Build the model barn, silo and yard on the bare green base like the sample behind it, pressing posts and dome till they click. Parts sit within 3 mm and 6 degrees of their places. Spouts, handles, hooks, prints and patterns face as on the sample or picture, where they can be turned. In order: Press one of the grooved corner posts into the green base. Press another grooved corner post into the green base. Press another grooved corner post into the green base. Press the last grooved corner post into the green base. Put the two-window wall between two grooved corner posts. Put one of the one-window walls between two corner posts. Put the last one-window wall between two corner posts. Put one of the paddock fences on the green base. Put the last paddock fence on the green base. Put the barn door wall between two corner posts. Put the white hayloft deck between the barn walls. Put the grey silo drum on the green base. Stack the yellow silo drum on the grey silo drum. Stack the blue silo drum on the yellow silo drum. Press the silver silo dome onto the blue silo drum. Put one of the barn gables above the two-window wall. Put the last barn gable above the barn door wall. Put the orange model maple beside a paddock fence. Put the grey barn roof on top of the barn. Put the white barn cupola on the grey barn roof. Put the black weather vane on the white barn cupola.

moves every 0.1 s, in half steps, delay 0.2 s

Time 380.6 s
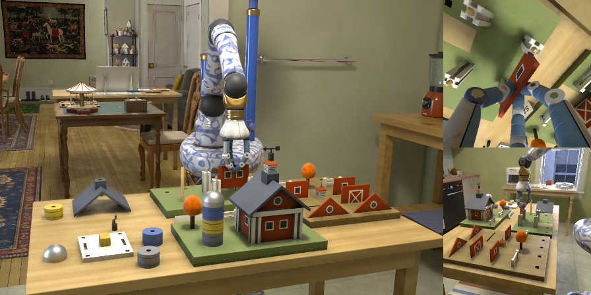C512 R515599622501600496534496406003t500490646i508506647m493506647e502495693

R500522500
R500508500
Rt500503501i499497500m500497499
Rt500505500i499495499m500495498
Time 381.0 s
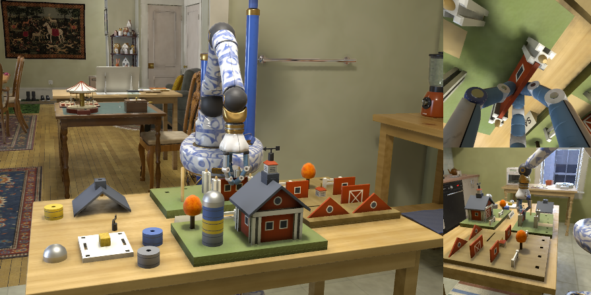C512 R515607622501600496534496406003t500490646i507506647m493506647e503498690

Rt500497501i509503500m490503500
Rt500489497i510504499m490504499
Rt500489497i510504499m490504499
Rt500489497i510505499m489506500
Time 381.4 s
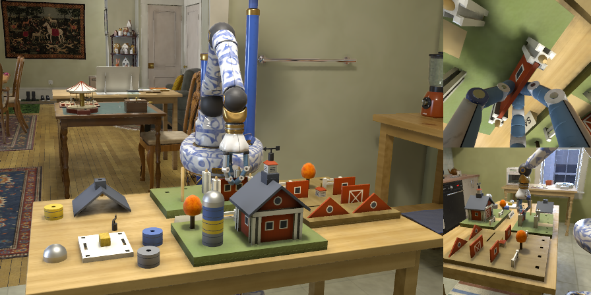C512 R515608622501600496534496406006t500488649i508507647m492507647e503498690

Rt500496500i506503501m495503501
Rt500500501i502502501m498501501
Ri500500501
Ri499499500m501499500
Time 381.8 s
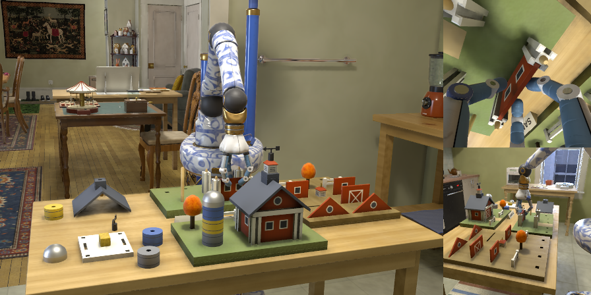C512 R515608622501600496534496406032t500475645i520512646m479512646e503498689

hold
hold
R500478500
R504454501
R523438505
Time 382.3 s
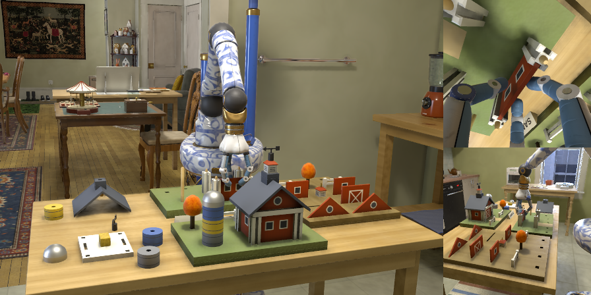C512 R515608622501600496534496406030t500477646i520512647m480512647e503498689

R549438511502500500500
R574456517
R594480522504502501500
R604502523
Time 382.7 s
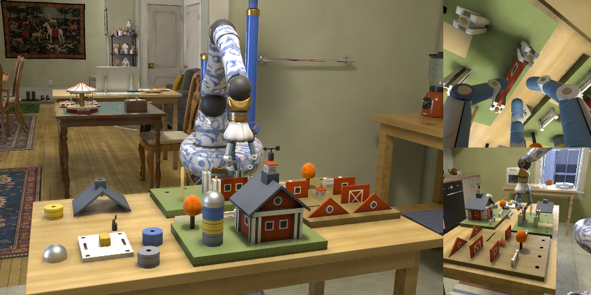C512 R519597623501600496534496406030t500477646i520512647m480512647e504494694

R603514525
R601520525502500500500
R599522525
R600526523504500501500
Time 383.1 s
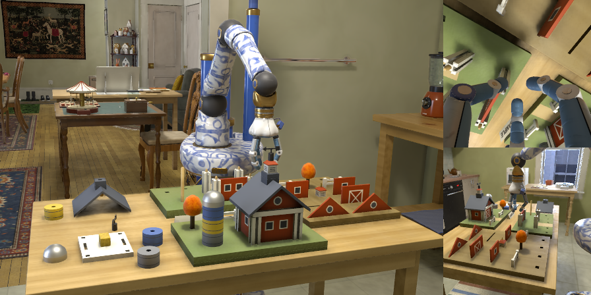C512 R540596628500600498533498406030t500477646i520512647m480512647e512495695

R596524522
R572526517
R545526513500500498500
R521518507
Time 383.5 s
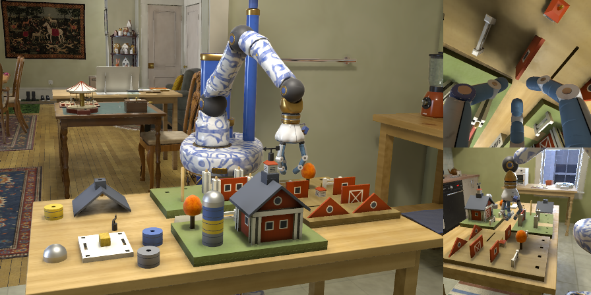C512 R560601633499600500533500406030t500477646i520512647m480512647e523500693

R508506501
hold
hold
R500512500
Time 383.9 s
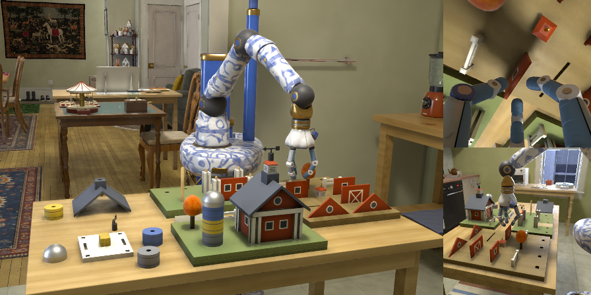C512 R567605634500600500533500406030t500477646i520512647m480512647e526503692

R502526500
R502536500
R502534500
R500522500
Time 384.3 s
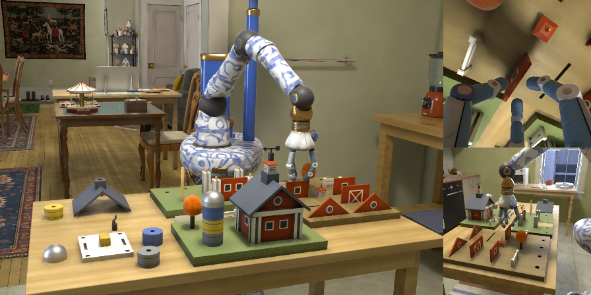C512 R567607634500600500533500406030t500477646i520512647m480512647e527503691

hold
hold
hold
hold
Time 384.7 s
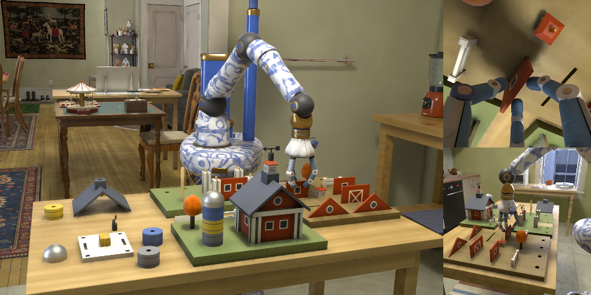C512 R567612634500600500533500406030t500477646i520512647m480512647e528506690

Rt500508500i492495500m508495500
Rt500515500i491495501m509495501
Ri490495500m510494500
Ri492495499m508495499
Rt500506499i490494497m509494497
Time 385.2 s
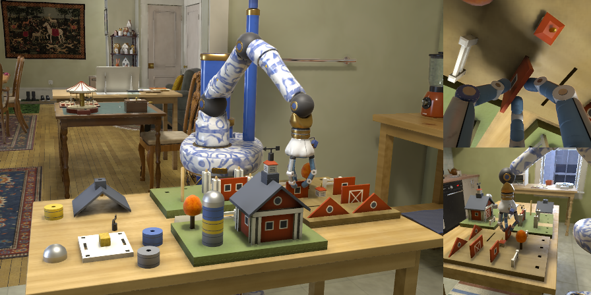C512 R567612634500600500533500406018t500484647i515509647m485509648e528505690

Rt500509498i488491496m512491495
Rt500512496i488490495m513489494
Rt500515494i489488494m513488493
Rt500518491i489487492m512486491
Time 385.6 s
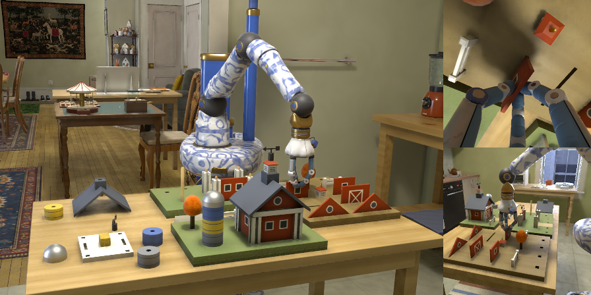C512 R567612634500600500533500406005t500489648i507506648m492506648e528505690

Rt500520488i491486491m510486490
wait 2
R500498500
R500492500
R500474500
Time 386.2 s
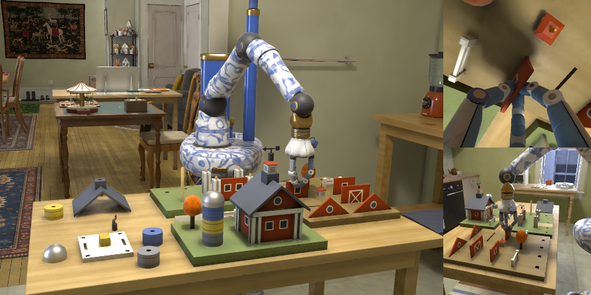C512 R567612634500600500533500406003t500489648i506506648m493506647e528505690

R496458499500498500500
R480444499500488500500
R464438497500476500500
R448440494500468500500
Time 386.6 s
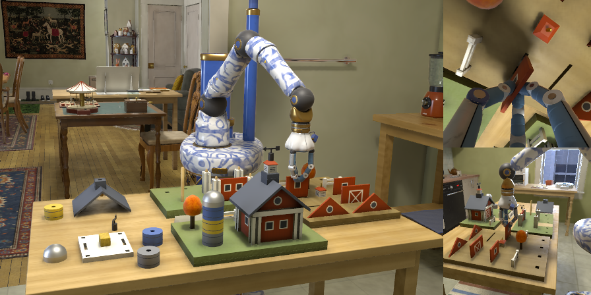C512 R566606634500600500534500406003t500489648i506506648m494506647e526503691

R442446494500462500500
R440450495502460500500
R440452495502460502500
R440452495500462502500
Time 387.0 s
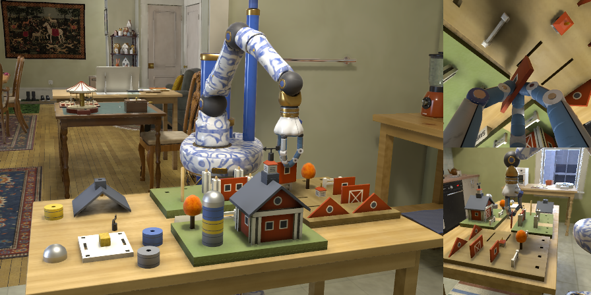C512 R556594633500600500556500417003t500489648i506506648m494506647e518497695

R440454495500462500500
R440464495502460500500
R440474495502460500500
R442482494500460500500
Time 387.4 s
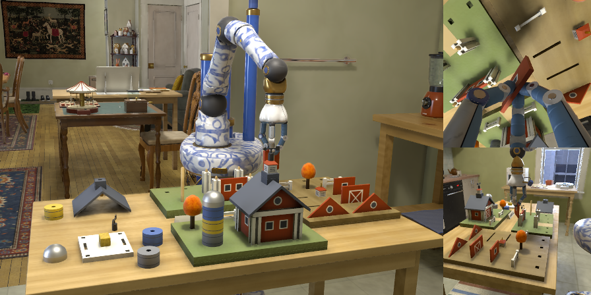C512 R543584632500600500577500436003t500489648i506506648m494506647e510492699

R440486495500462500500
R440494495500462502500
R440500495500460502500
R440500495500460500500
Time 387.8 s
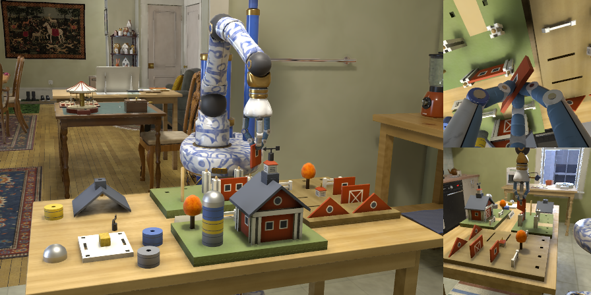C512 R531581631501600501592500460003t500489648i506506648m494506647e504490701

R440500495500460500500
R440502495500462502500
R442502496500462502500
R440500495500460502500
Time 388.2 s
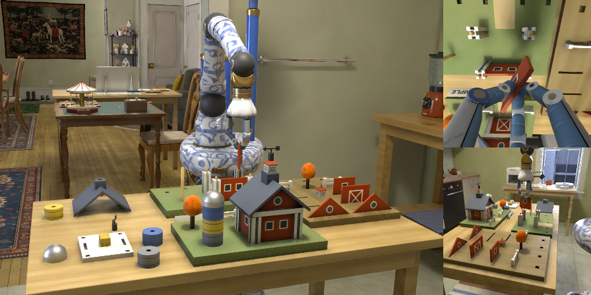C512 R518581631501600500599500488003t500489648i506506648m494506647e498489703

R440500495500460500500
R440502495500462500500
R444506496500464500500
R456516496500470502500
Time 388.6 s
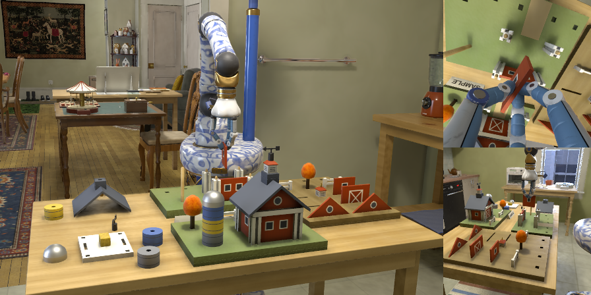C512 R506581630500600500599500516003t500489648i506506648m494506647e493488703

R470526498500480502500
R486520498
R496506499500498500500
hold
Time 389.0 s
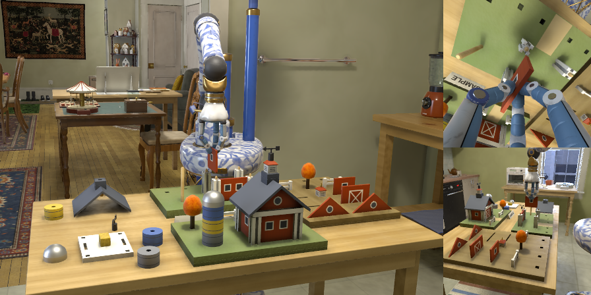C512 R498585629500600500594500534003t500489648i506506648m494506647e489489702

hold
R500510500499498504500
R500520502501498506500
R500524502
R500520500
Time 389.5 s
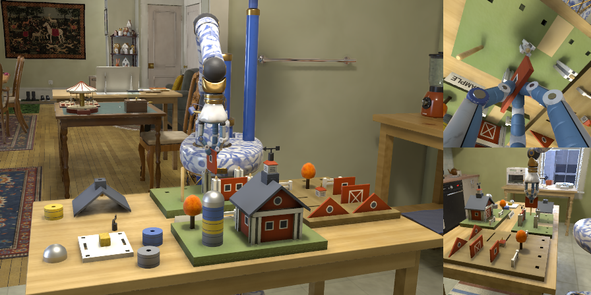C512 R498586629499600500594501535003t500489648i506506648m494506647e489489702

R500512500
hold
hold
hold
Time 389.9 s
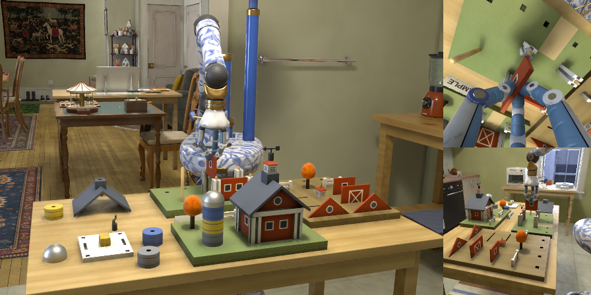C512 R498590629497600501593502535003t500489648i506506648m494506647e490490700

R500520500
R500544500
R500564500
R500568500
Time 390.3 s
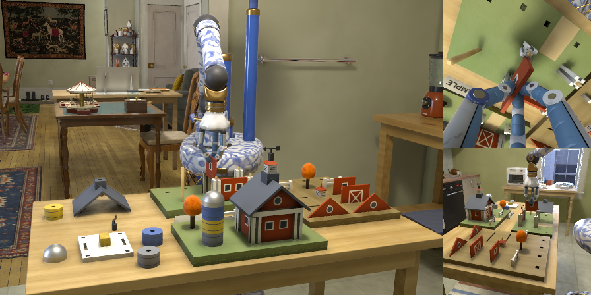C512 R498593629497600501594502535003t500489648i506506648m494506647e489491699

R500558500t500504498i501498499m498498500
R500542500t500507496i502497498m497497500
R500522502t500510494i503496497m497496499
Rt500513492i502494497m497494499
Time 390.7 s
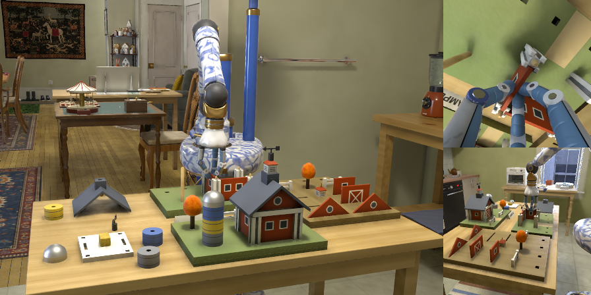C512 R498606629497600501594502535004t500488649i507506647m493506647e489495693

Rt500515491i502491498m498491498
R500504500t500518491i501489500m499489498
Rt500506495i508498500m490499500
Rt500490496i511501499m488501499
Rt500490496
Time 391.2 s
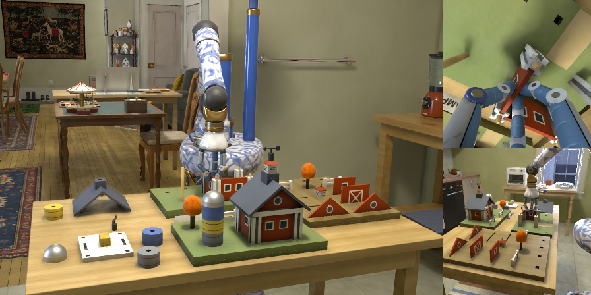C512 R498607629497600501594502535004t500489647i507506646m492506646e489496692

Rt500489496i510503498m490504498
Rt500489501i508507499m496506501
Rt500495503i503505501m500504501
Rt500500504i500503503
